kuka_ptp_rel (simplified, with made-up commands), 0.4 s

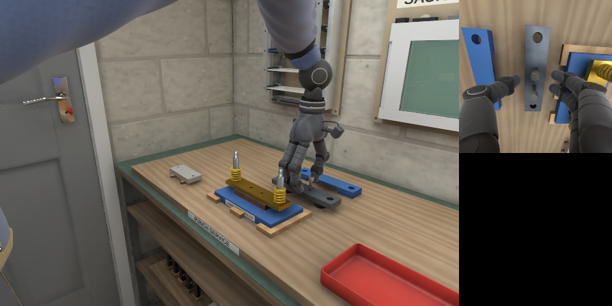R joints 117 4 -123 78 -67 34 -38, 858 70 836, -4 -1 -100, -94 -34 4, 57, tips 0 -40 177, 15 39 178, -15 39 178. Torso joints 466. Camera 450 -556 1170, 29 90 -34, 95 -32 -2

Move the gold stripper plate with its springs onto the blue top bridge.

PTP_REL {A1 3.28, A2 0.67, A3 1.52, A4 1.19, A5 -2.21, A6 1.79, A7 -0.27}
GRIP(57.3)
